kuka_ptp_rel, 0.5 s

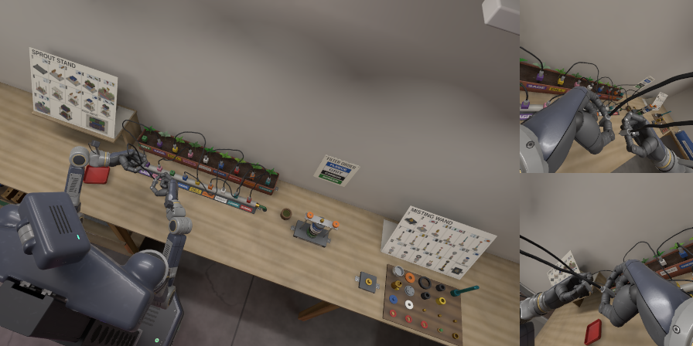R joints 16 3 -17 126 52 -58 42, 443 -19 316, 16 97 -17, 98 -15 8, 1, tips 17 35 106, 19 57 108, 6 46 62, -10 44 56, -22 42 50. L joints 20 31 -17 109 66 -85 55, 471 35 332, -17 -95 -27, -98 12 19, 2, tips 18 -34 106, 18 -57 109, 6 -45 63, -10 -42 56, -22 -41 51. Torso joints 567. Base. Camera -71 -465 1471, 53 4 -85, 31 -94 15

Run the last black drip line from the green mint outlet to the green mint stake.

R: PTP_REL {A1 -1.61, A2 -13.06, A3 -1.37, A4 -14.64, A5 19.59, A6 23.19, A7 -27.75}
R: GRIP(0.0)
R: SET_thumb({thumb_x 1.7, thumb_y 6.1, thumb_z -5.0})
R: SET_index({index_x 2.2, index_y -5.4, index_z -5.5})
L: PTP_REL {A1 -0.38, A2 17.45, A3 -1.33, A4 10.97, A5 -10.03, A6 -12.62, A7 22.62}
L: GRIP(0.0)
L: SET_thumb({thumb_x 0.1, thumb_y -3.0, thumb_z -2.5})
L: SET_index({index_x 0.1, index_y 2.1, index_z -2.6})
L: SET_ring({ring_x -0.9, ring_y -0.6, ring_z -0.4})
